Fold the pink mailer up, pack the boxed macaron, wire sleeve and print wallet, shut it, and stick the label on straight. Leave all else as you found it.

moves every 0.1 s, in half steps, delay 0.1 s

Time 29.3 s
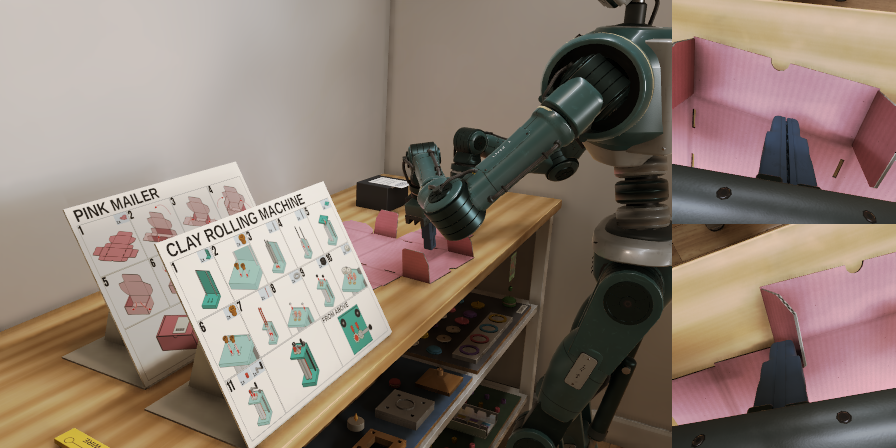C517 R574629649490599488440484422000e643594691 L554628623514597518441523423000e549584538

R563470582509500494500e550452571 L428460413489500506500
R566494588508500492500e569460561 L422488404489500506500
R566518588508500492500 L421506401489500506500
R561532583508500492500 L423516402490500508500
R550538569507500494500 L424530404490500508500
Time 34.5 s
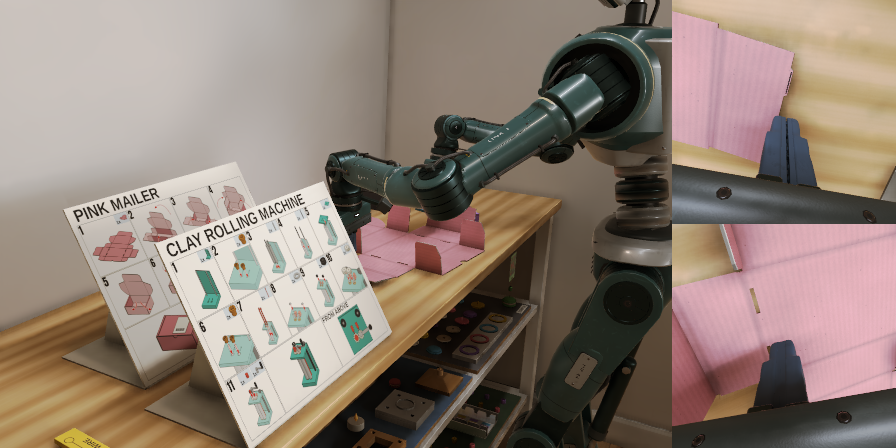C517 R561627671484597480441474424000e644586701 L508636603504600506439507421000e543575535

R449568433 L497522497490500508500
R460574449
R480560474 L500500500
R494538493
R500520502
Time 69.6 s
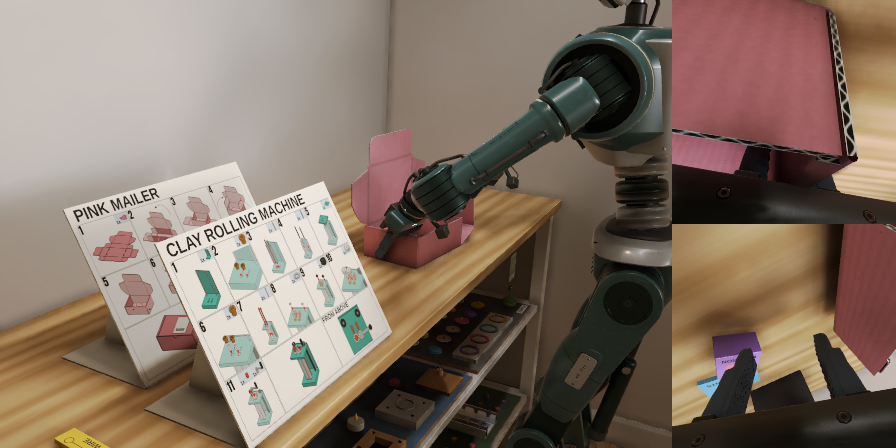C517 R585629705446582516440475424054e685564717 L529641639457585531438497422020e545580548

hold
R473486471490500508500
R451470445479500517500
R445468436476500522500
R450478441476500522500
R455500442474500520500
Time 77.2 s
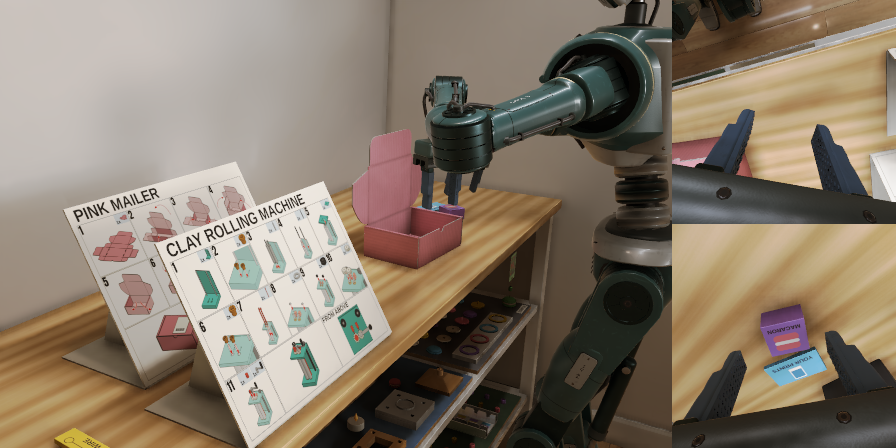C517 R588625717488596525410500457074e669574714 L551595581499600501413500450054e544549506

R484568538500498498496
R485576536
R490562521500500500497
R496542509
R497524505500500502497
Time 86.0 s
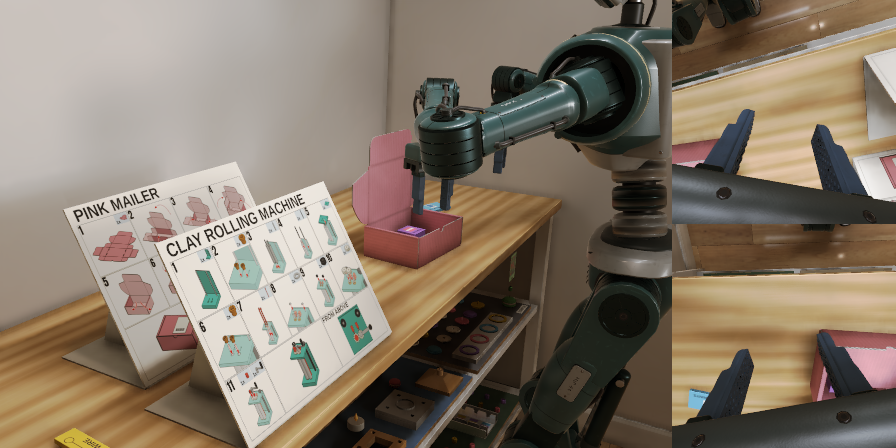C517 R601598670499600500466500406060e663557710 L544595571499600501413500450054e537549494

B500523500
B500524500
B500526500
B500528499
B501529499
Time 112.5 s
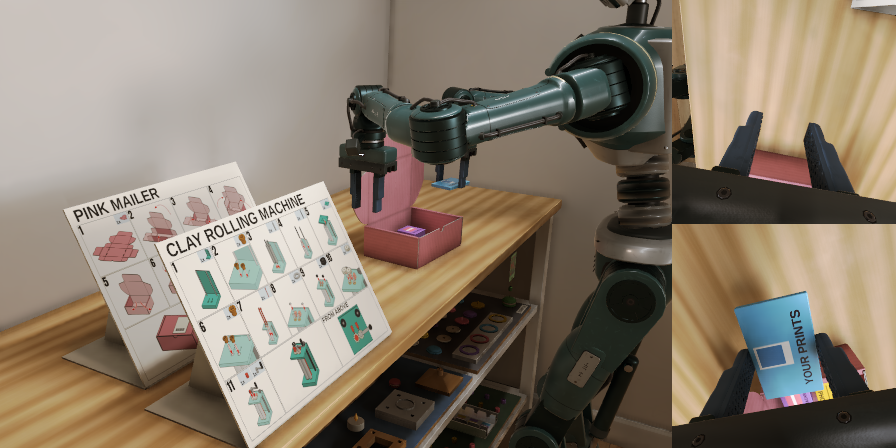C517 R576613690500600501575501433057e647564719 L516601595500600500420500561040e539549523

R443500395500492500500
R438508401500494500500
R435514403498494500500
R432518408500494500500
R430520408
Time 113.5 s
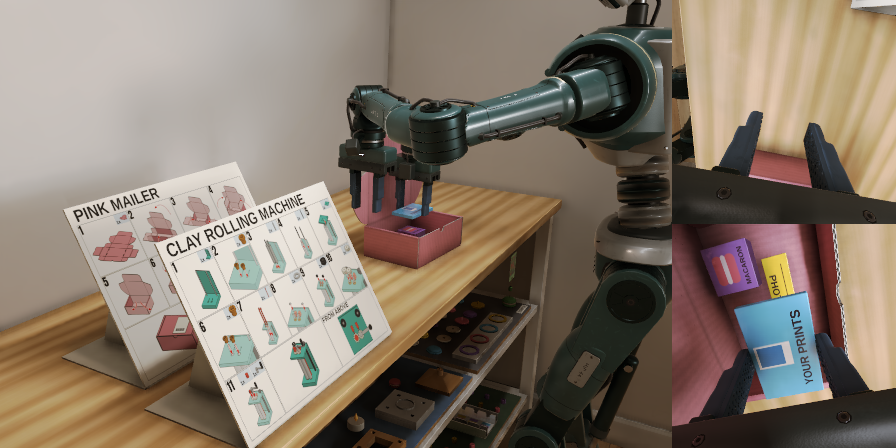C517 R546619645500600501579500439057e607569687 L516602595500600500420500561040e539549523

hold
R500500500498498500500
hold
R500500502500500500500
R500506502 L499498504500500500497
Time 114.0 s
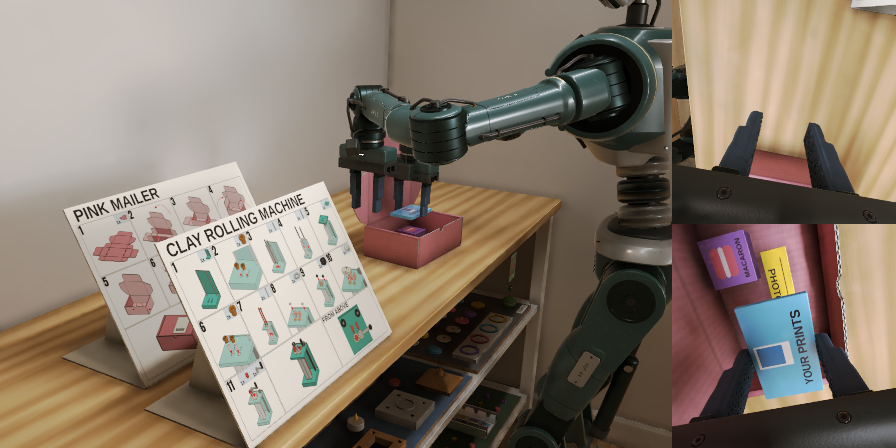C517 R546619645500600500580500439057e607569687 L516602595500600500420500561040e539549523

R500536502 L497488525502500498496e490492522
R500570502 L495476552503500495500
R500590502498502500500 L494466577507500492497
R500592502 L492460589511500492500
R500568500 L491458592512500491500
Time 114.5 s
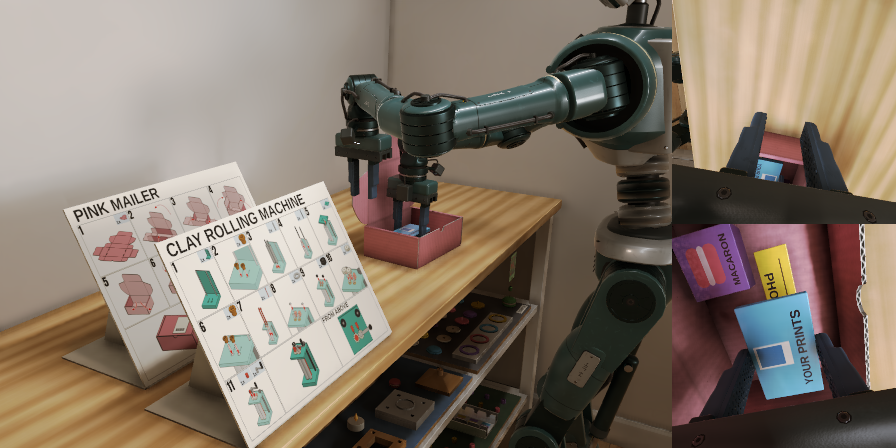C517 R546636645500600500579500439057e610576684 L514595610505600505420501561033e535548536

R500542500500498500509 L489460594512500489500
R500520500 L489468596512500489500
L493478593512500491500
R500498500 L496492578509500494500
R500490500 L500504557
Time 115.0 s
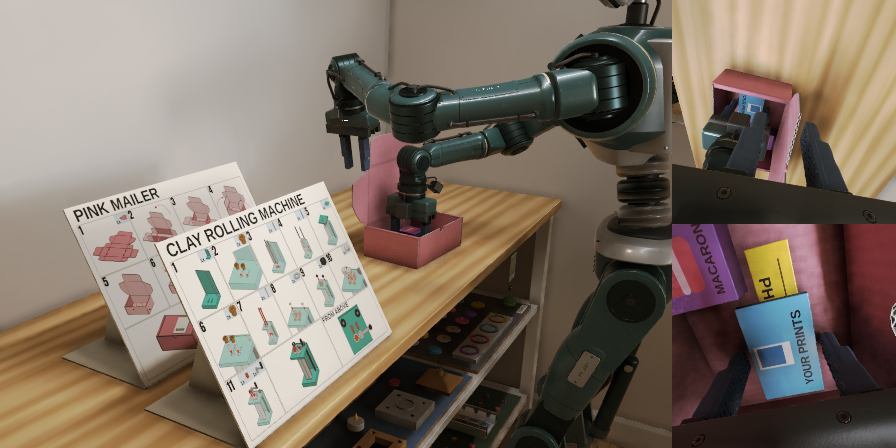C517 R546642645500600500579499439066e610578683 L512588634514598514421503561033e533546557

R500464500 L500506531502500500500
R500434500e492474520
R500406500e489462525 L500500500
R503392504500500500497e489460527
R519392523496502503496e507466545
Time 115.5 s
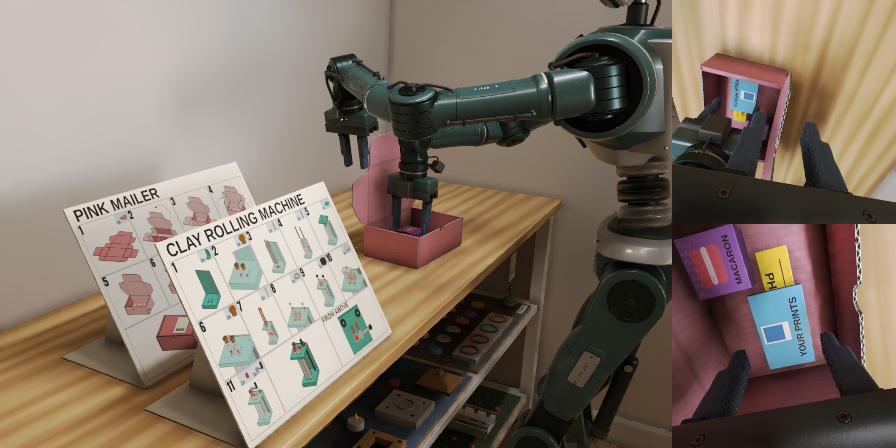C517 R546623645500600500579500439064e609571688 L513589638514598515421502561033e534547561

R536400546495502503500
R545406560491500506497
R545406566487500507500
R540412573487500507497e556464572
R535416579487500507500e558450572
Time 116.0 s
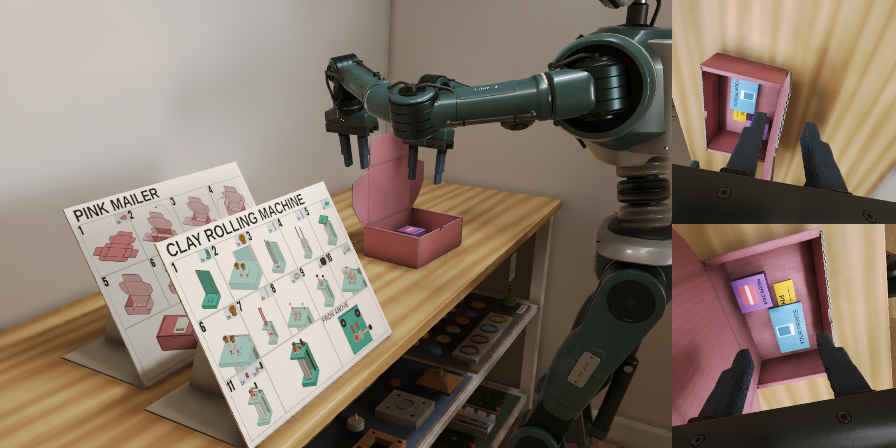C517 R556598661494599491579499439056e620563706 L513588638514598515421502561033e534547561

R531420588487500507497e561450565
R524434593487500507500
R508464605491500504497
R490496606
R479520584498500500497
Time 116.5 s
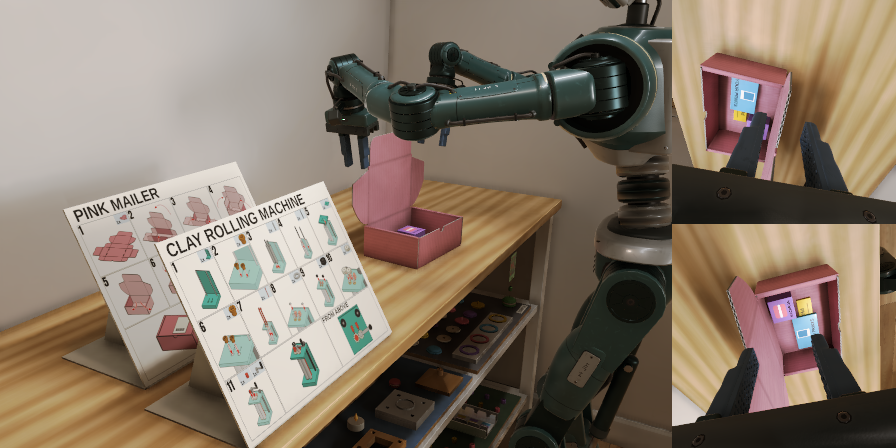C517 R560585686489598482579497439050e633555718 L513589638514598515421502561033e534547561

R478530554
R487524527502500502497
hold
R500502500500500500497
hold
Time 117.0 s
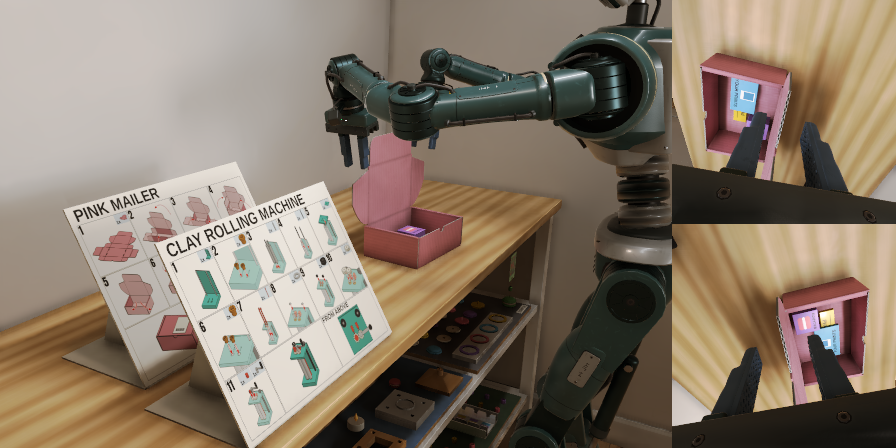C517 R557589694489598482579498439041e634556718 L513589638514598515421502561033e534547561

R500500500500500500497
hold
R498506498500500500494 L500506500
R493532495 L504534507e502508502
R490556490 L507560513
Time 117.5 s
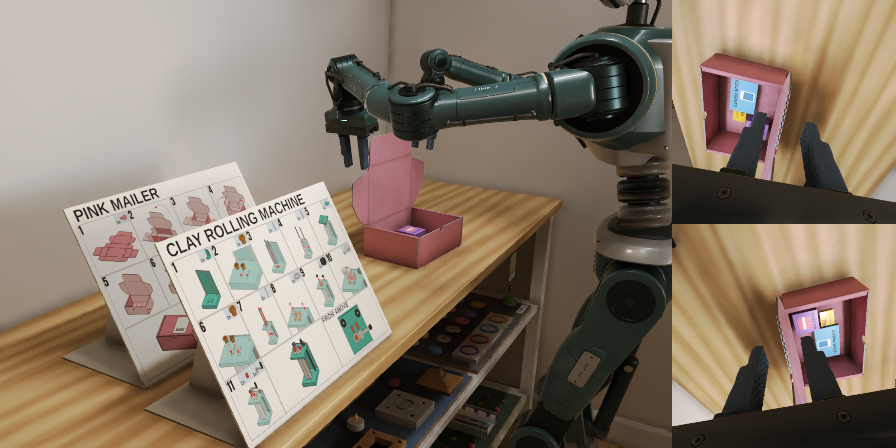C517 R557591693489598482579498439032e634556718 L513590638514598515421502561033e534547561

R490562490502498500500 L509566512500500498500
R492552491502498500468 L508554509500500498467
R497532495 L505532505
R499516496 L502514502
hold
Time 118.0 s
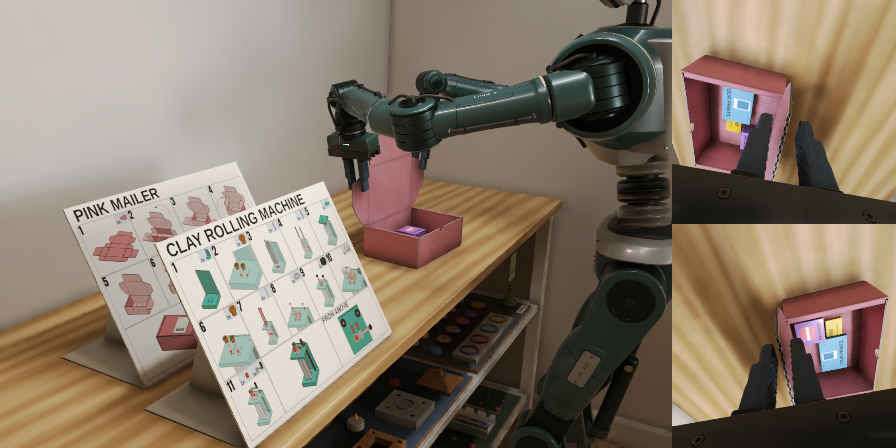C517 R555603691490598483580498440010e633561715 L514603640515598515421503561019e535552562

L500502500
hold
hold
hold
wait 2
R500500500500504502507 L502500500500496500507
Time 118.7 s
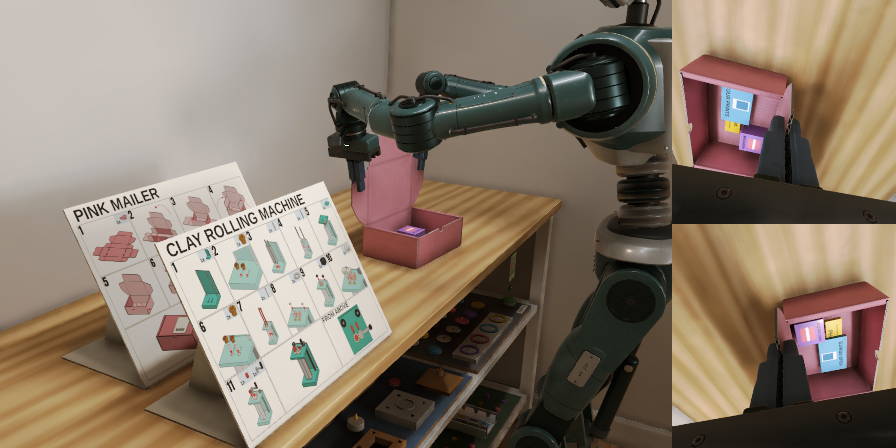C517 R555603691490598482580497440002e633561715 L514603640514598515421502561002e535553562

R504500497500518500500 L505500497498482500500
R507500492500534500500 L509500494498466498500
R510500488500552500500 L515500493498448500500
R511500485502562500500 L519500492498438500500
R510500481502566500500 L519500494498434500500
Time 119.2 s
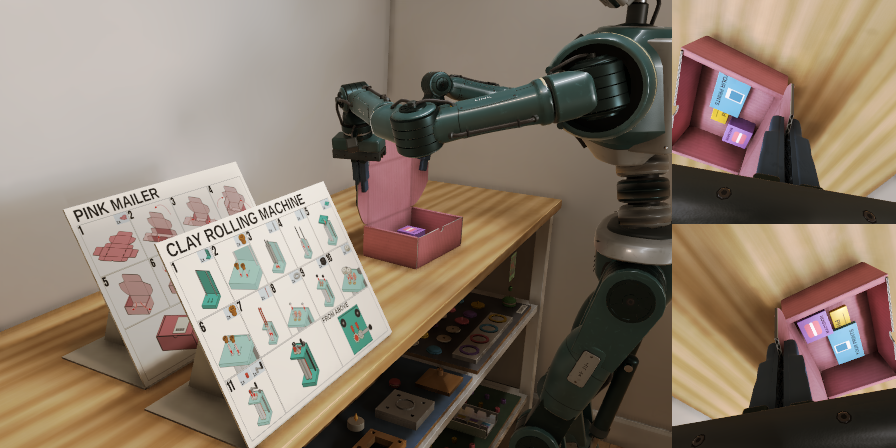C517 R557603689486598487559498419003e635563716 L517603639509598518407502536003e535554558

R508500482500568500500 L520500498496432499500e499502486
R504500481500566500500 L520500500496432499500e500500490
R502500479502566500500 L521500502498434500500
R500500480502566502500 L521502504500434502500
R501502477502568502500e485512487 L522502506500434502500
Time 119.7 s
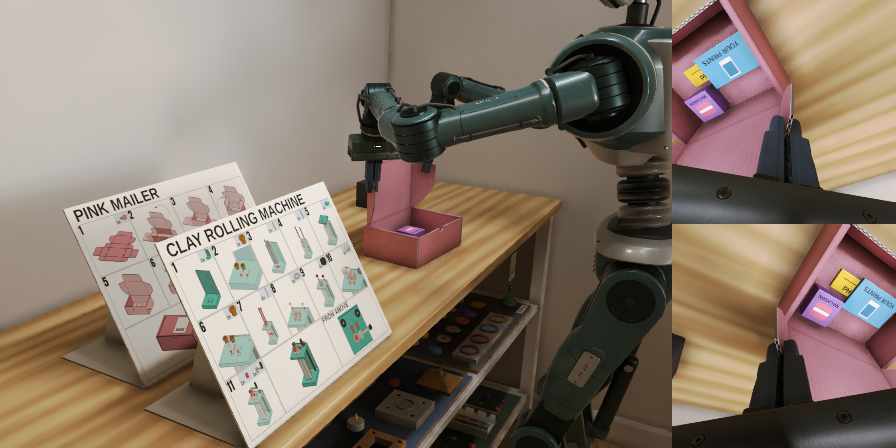C517 R558603684481598499503499400003e636566714 L522603639496598519403501476003e535555554

R501502475503568504500e480512484 L524502507503432504500
R501504475504566507500 L524504505505434505500
R503508475507560515500 L525508503512438510500
R507512474513552522500 L526512499518446517500
R515518472519542533500 L529520492526458525500
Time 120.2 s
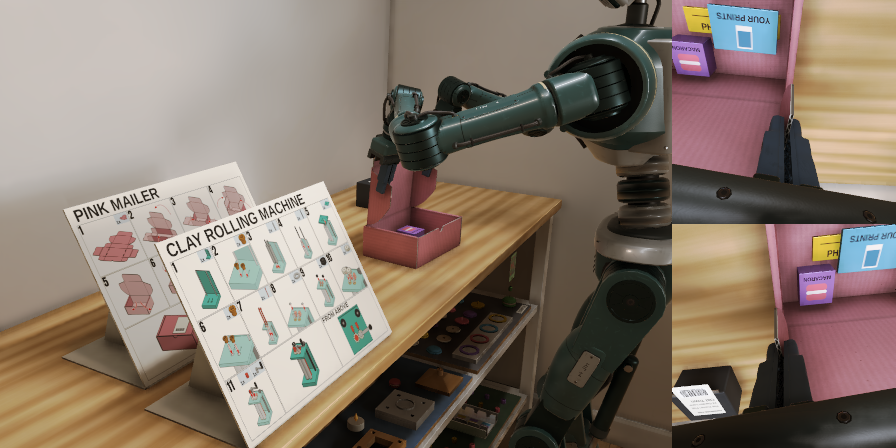C517 R559604678476596516447501415003e632571710 L528604640478596519432499427003e536559555

R521526473525528540500 L530526486532472534500
R526532476529512543500 L528532480535488540500
R527534482533502542500 L524536479531498542500e521540446
R523536485535498540500 L521538481529502543500e525538454
R518534490532496534500 L517534484524504538500
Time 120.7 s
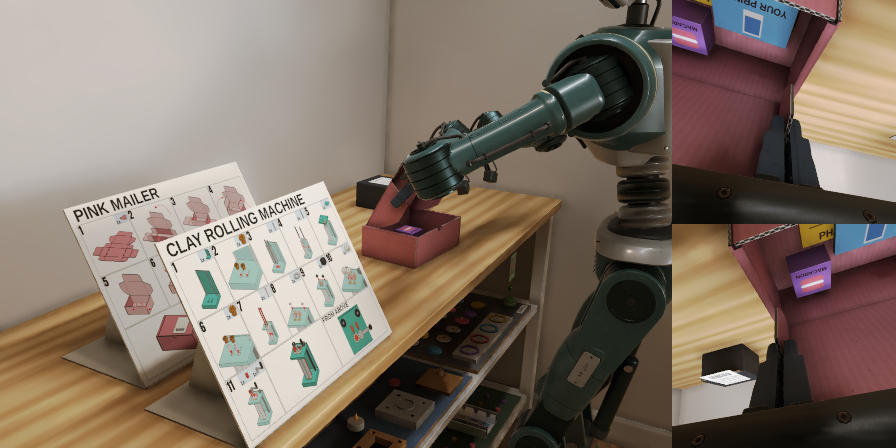C517 R565612671444570544435496424003e641581707 L536611636443570542444504417003e542571541

R515526493526496525500 L514528487518504529500
R509516496518498517500e507510494 L509518492510502520500
R502508500510500508500 L503510495506502511500
L500504498
R498498500
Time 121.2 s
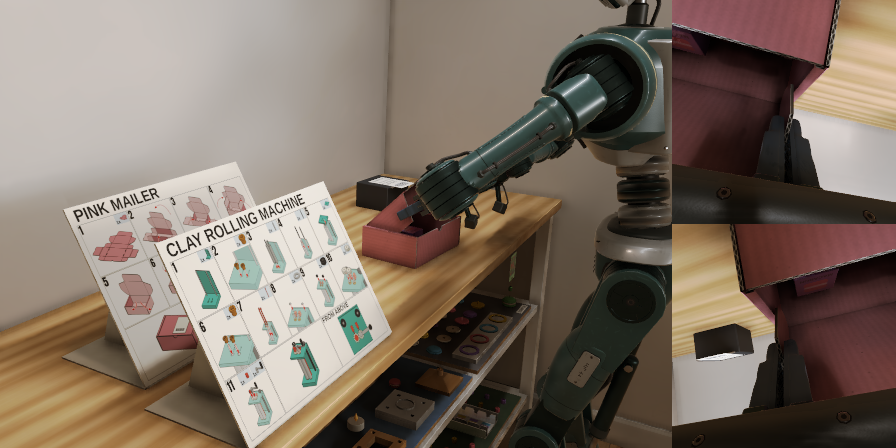C517 R567616670434555551438498422003e644584706 L538616634434555551441503419003e546576537

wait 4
R498500502
hold
hold
hold
L502498500500500500519
L509494494
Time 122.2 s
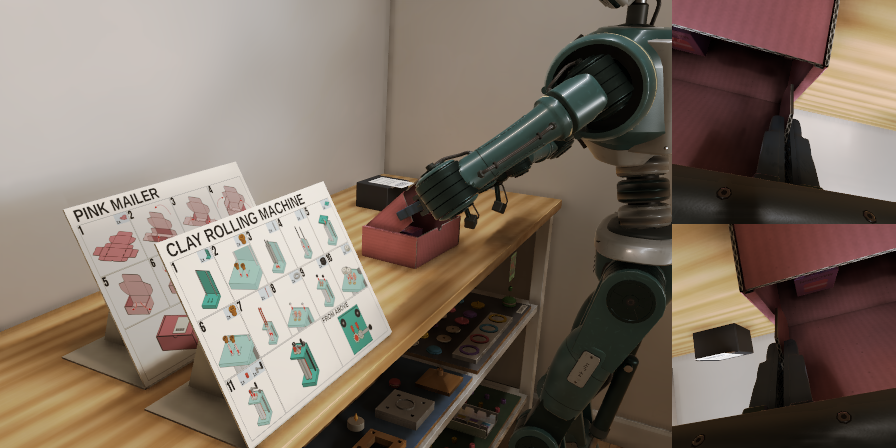C517 R567616670434556551438498422003e644584706 L538615634434555550441503419003e546576537

L527478480
L542466467496502501528
L544470466473518508500e487476497
L537482474446538515500e472458512
R500500500 L528488480432552518500e466448521
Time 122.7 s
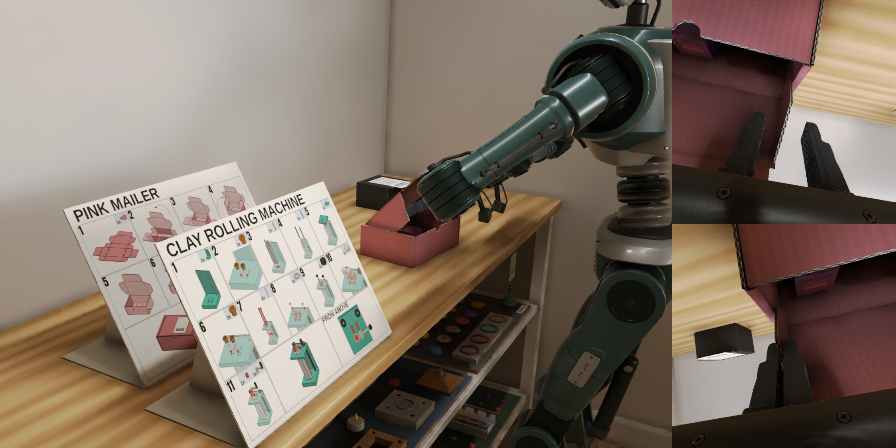C517 R567616670435556551437498422003e644584705 L546610628435558550437496422039e545574535

L527492482430558517500e466444525
L527492482430564517500e469440527
L525492484433566514500e471438527
L528492486435570512500
L528492488439572511500
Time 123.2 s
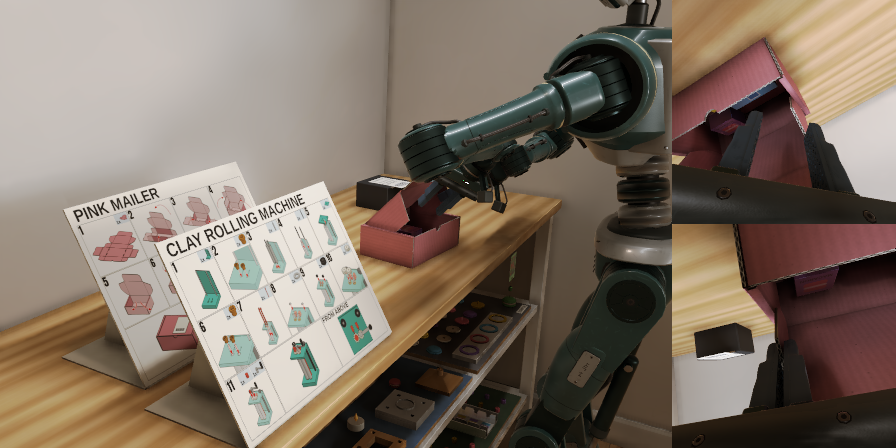C517 R567616670435556551437498422003e644584706 L554608623450578538414449490041e535556542

L529492490442576508500
L529492494446578505500
L531492500449580502500e489440533
L530494508451582500500
L524496517456584497500
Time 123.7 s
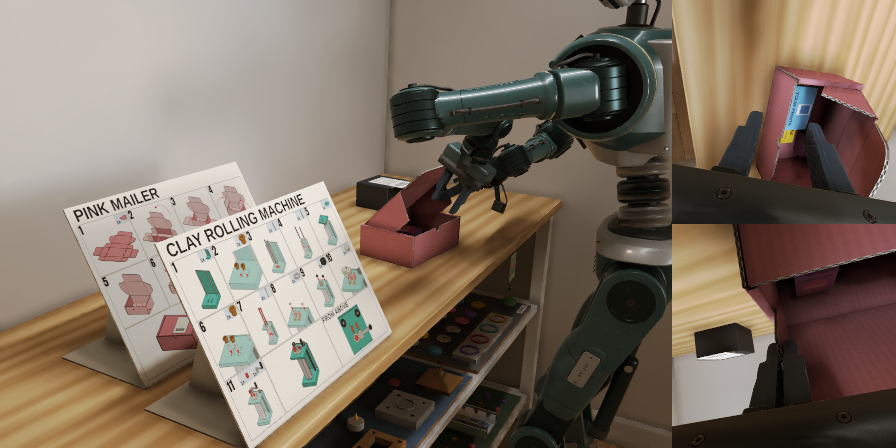C517 R567616670435556551437498422003e644584705 L561606621465590527436457564041e533544549

L519500525458586494500
L514502528463588491500
L510504531467590489500
L507504531473590487500
L504504530474590485500
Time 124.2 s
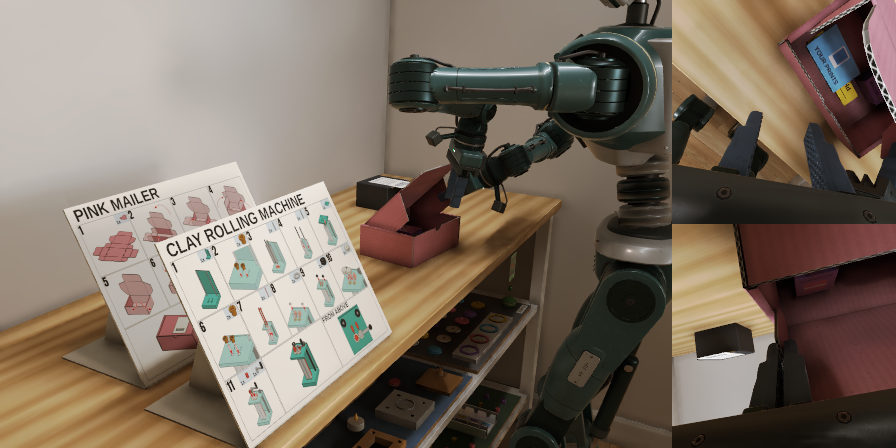C517 R567616670435556551437498422003e644584705 L565606628487599510511492599041e533534562

L501504526481578486500
L500504520487560486500
L500504510494534491500
hold
L500500500
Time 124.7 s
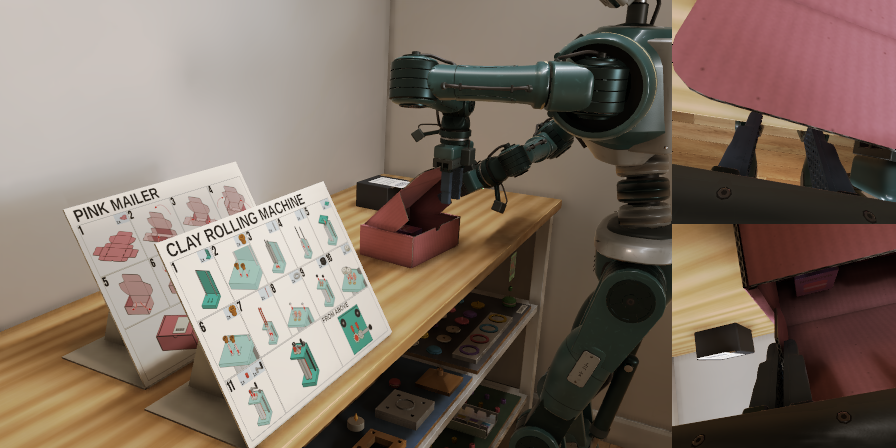C517 R567616670435556551437498422003e644584705 L566607633500600500559500581041e533534567

hold
L495502503500502500500
L474508514500506500500
L458514523500508500500e502502510
L463518520500506500500
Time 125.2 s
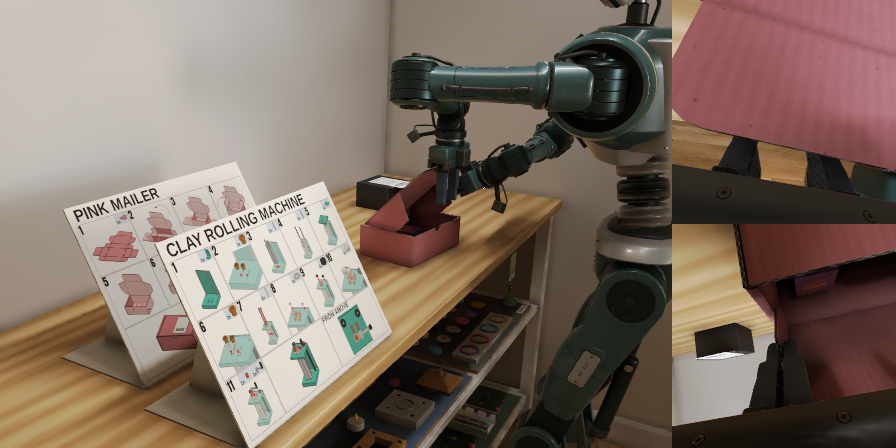C517 R567616670435556551437498422003e644584705 L561608635500600500562500578041e534535567

R500500500500500502520 L480518512
R504498497 L493512506
R509494492 L498506502500500502500
R525478481
R542466475501498496500
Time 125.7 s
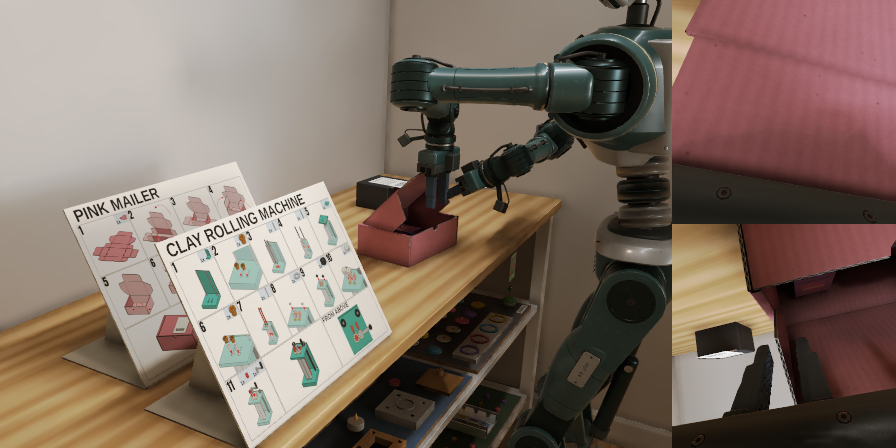C517 R569615669434555552437498422023e644584705 L559611637500600500563500578041e534536568

R552468514514484479500e521468534 L505508495
R553478567529466461500e545424570 L512516489
R548482594538454449500 L514520489
R543484597541448442500 L514520489
R534484595539446443500 L514520489
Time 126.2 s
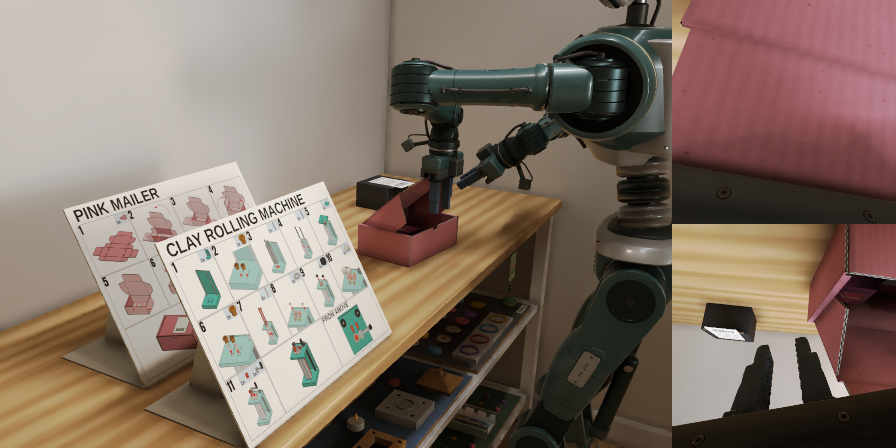C517 R583607683440565547470536412023e657566720 L561614635500600500563500578041e534537568

R522484597538444445500 L512520489
R495488591536440448500 L509514494
R461494578536436448540
R428502548534434448540e450462506
R407508513532434448540
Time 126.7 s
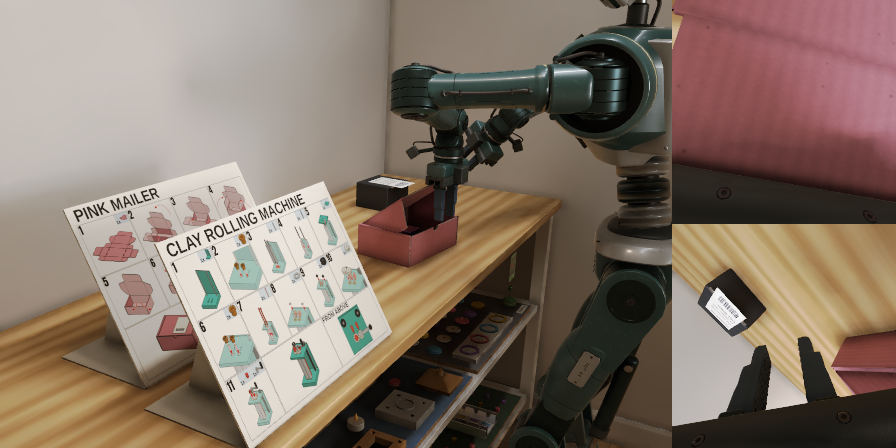C517 R580605703449576540534561428031e667550726 L563617634500600500563500578041e534539568

R399510488529432451540
R401514476527428453540
R404520469526426456540
R407524464524424456537
R412530459522422459500
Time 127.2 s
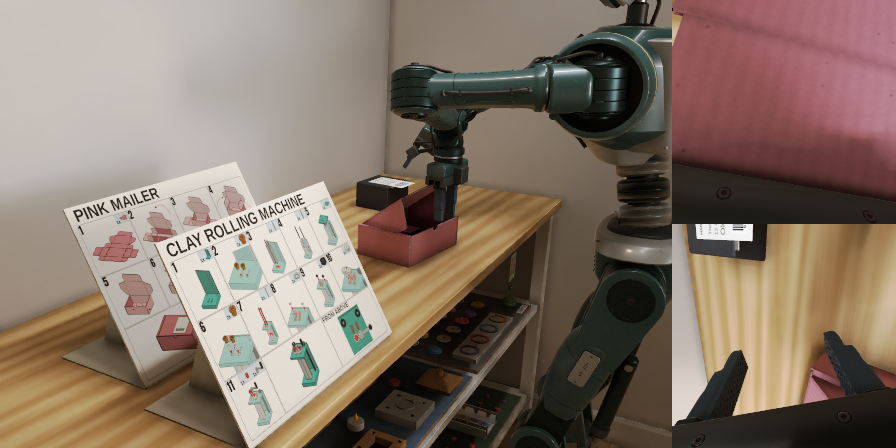C517 R554610699461587531588545484076e640545723 L563617634500600500563500578041e534539568

R417536456518422461500e401490445
R424548450517422464500
R431554445515420464500
R447564440511418465500
R461568439508422470500
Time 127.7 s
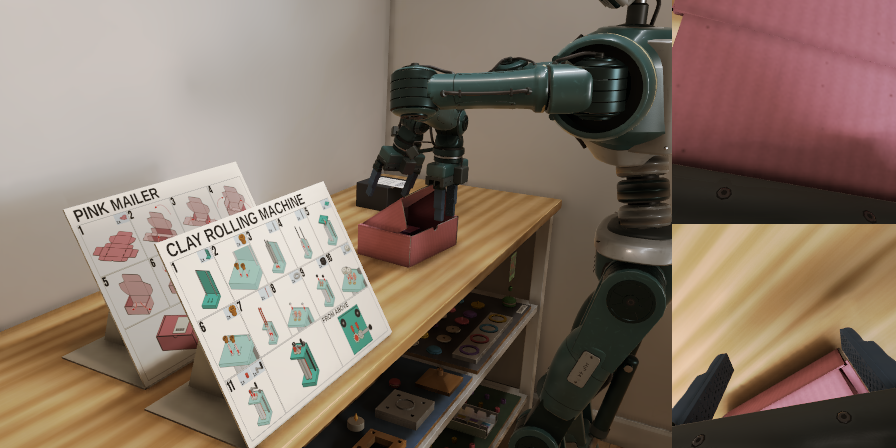C517 R534621686474594521584511554100e614544707 L563617634500600500563500577041e534539568

R474564446504448481500
R487550458503478493500
R495530477
R498510492
hold
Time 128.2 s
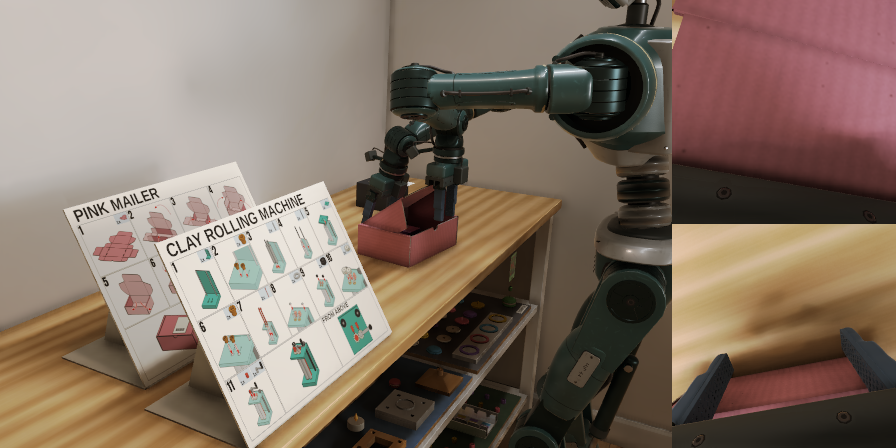C517 R529634675480597517563500577100e604552694 L563617634500600500563500577041e534539568

hold
R511508496 L493508506
R520516490 L488516509500502500500
R516514490 L493526506
L498534500
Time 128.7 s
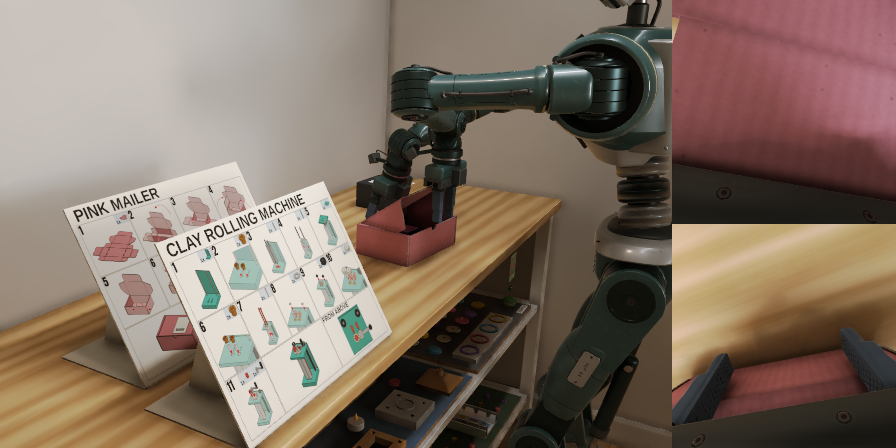C517 R531635674479596517564501577100e605553695 L562619634499600501564500577041e534540568

L502544498
L500546498
L500548498
L498546498
L496544501
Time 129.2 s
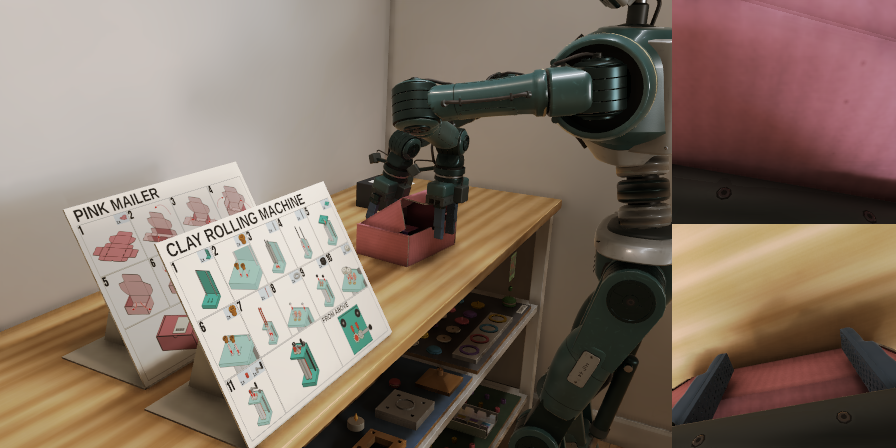C517 R531635674479596517564501577100e605553695 L564630633498600501564500577041e535546569

L489542506
L484534512
R505508497500500498500 L479524515
L484514512
hold
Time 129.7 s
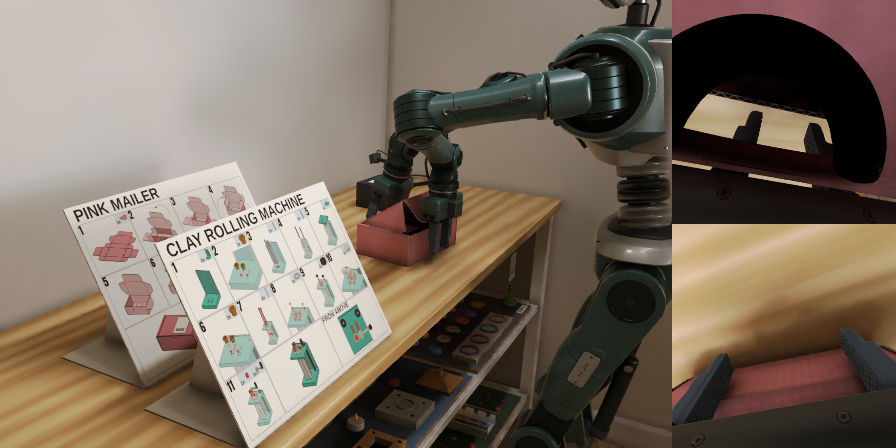C517 R531635674479596517564501577100e605553695 L561637635499600501564500576041e536551571

L496502503
hold
hold
hold
R502512500 L488500511494498493500
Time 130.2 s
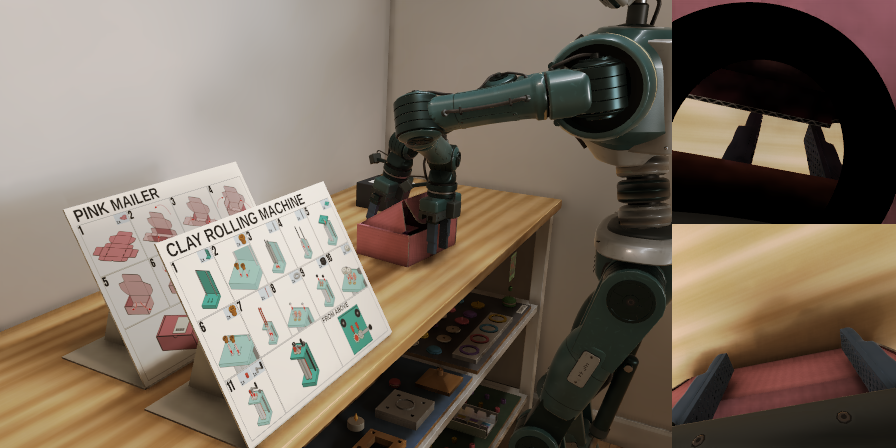C517 R531635674479596516564501577100e605553695 L561637636499600501564500576041e536551571

R498518502 L479502517492500489500e506500519
R498522502 L477504519e506500519
R500520502 L482510514
R500518502502500502500 L489516508
R498520502505500503500 L493520506
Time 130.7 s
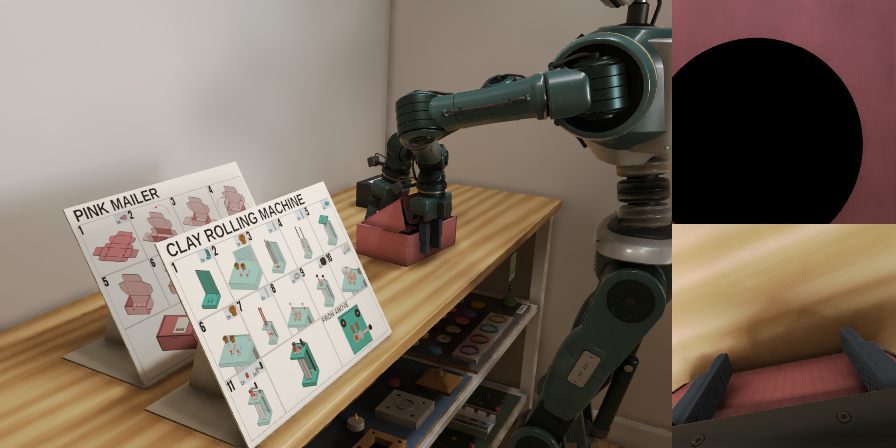C517 R530637675480597516564501577100e605554694 L557639638503600497565500576041e537551574

R497522505508500507500 L496522503
R495522505510498508500 L498522500
R495520505510498510500
R497520505510498508500 L498506502
R495518507513500512500 L502502498
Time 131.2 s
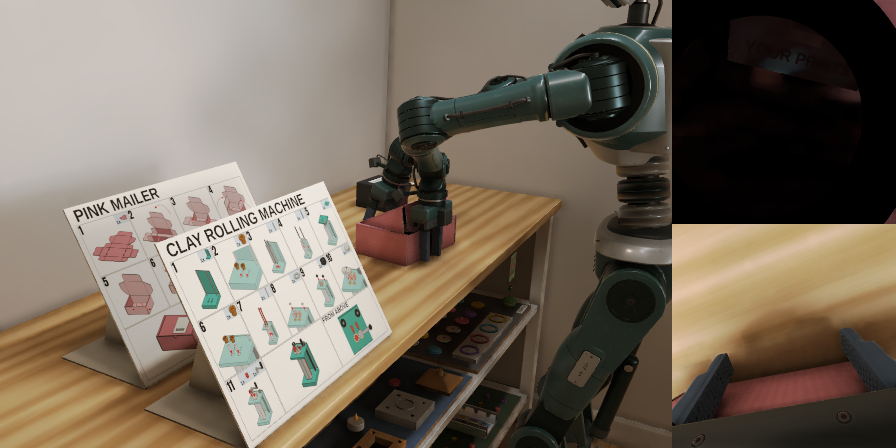C517 R529638676474594521564501576100e605555693 L557643638502600498565500576041e538554574

R492516510517500515500e497498496 L509500492
R487512515523500524500 L516494487
R481500518529500533500 L525490481
R483492518532500536500 L528488478
R485490515529500533500 L526488478
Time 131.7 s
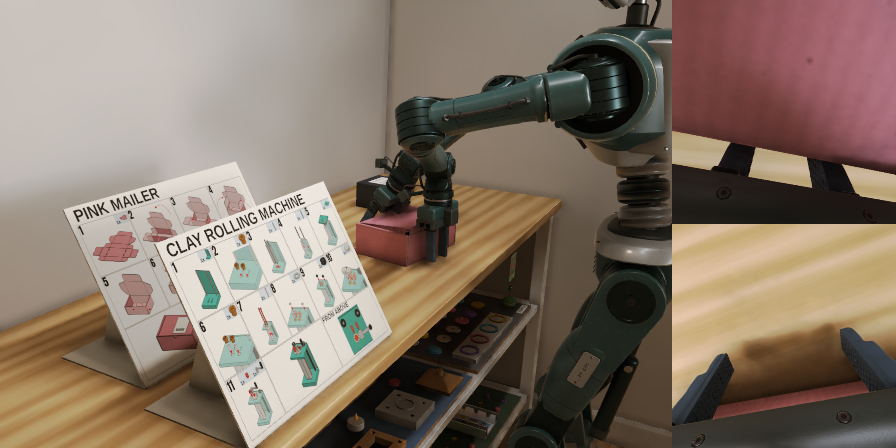C517 R526638679458583535565500576100e605554694 L561642635503600497564500576041e538554572

R490494510519498521500 L516492487
hold
R497508505505500503500
hold
hold
hold
